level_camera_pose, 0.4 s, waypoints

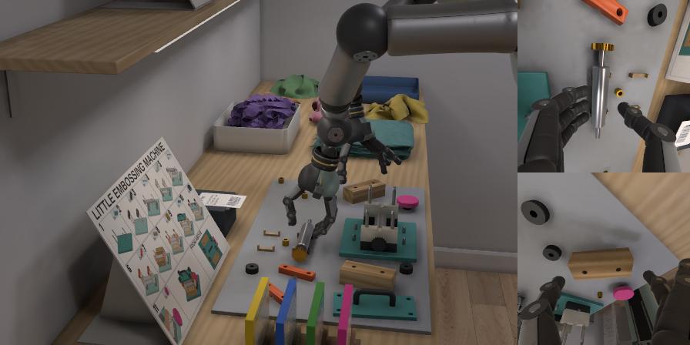R 274 691 1823, 18 94 -30, 86 0 50, 118, tips 0 -69 145, 23 102 129, 0 67 147, -23 103 129. L 103 698 1522, -25 97 4, -95 -25 19, 42, tips 0 30 145, 23 -29 147, 0 -29 147, -23 -29 147. Base. Camera 765, 0 35 94, 100 1 0
R568673706518594470586500550118t500500500i500500500m500500500r500500500 L526675631475597504405475519042t500500500i500500500m500500500r500500500 B500500500

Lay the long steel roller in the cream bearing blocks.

R568673706517594470587500550119t500498500 L526681631476597505405475518040i500501500m500502500r500502500 B501501500
